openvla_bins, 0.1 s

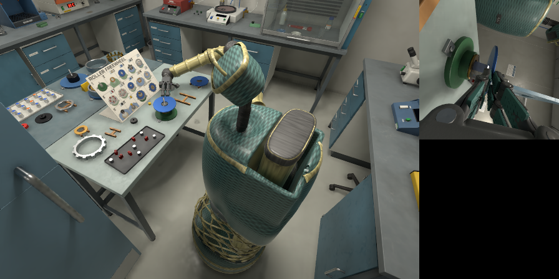R -281 -282 1269, 6 78 -63, 3 -63 -78, 6. Base. Camera 837, 2 -68 -74

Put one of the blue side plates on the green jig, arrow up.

128 131 131 128 128 128 0 128 128 128
